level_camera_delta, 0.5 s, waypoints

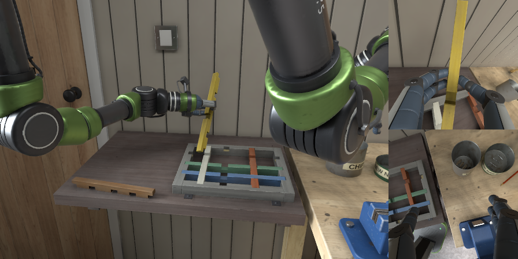R 367 252 670, 9 95 30, 95 1 -31, 126, tips 0 -75 146, 12 74 147, -12 74 147. L 45 296 928, 61 38 69, 79 -33 -52, 13, tips 0 15 143, 12 -15 146, -12 -15 145. Base. Camera 464, 0 37 93, 100 1 0

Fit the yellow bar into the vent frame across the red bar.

R500500500 L542509463507563540487t500481492i500518492m500517493 B500500500
